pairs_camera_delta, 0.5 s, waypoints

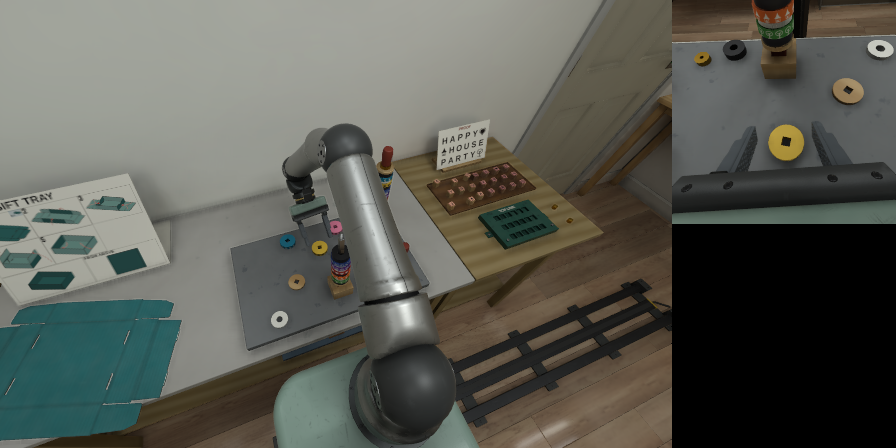R -55 43 898, 30 94 18, -90 34 -26, 64. Base. Head -19 52. Camera 818, 0 -61 -79

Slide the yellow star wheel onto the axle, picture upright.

position x=-2 y=+3 z=+10 rotation rx=+0.3 ry=+0.0 rz=+0.1 | base forward=+0 left=+0 turn_left=+0.0 | head pan=-0.2 tilt=-0.1
